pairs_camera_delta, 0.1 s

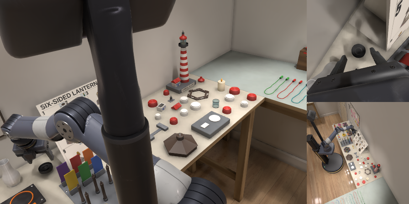R -450 227 1048, 5 64 76, 99 -15 6, 74. Base. Camera 772, -8 -85 -52

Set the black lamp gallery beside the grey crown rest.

position x=-2 y=+17 z=+17 rotation rx=+0.6 ry=-0.1 rz=+0.3 | base forward=+0 left=+0 turn_left=+0.0
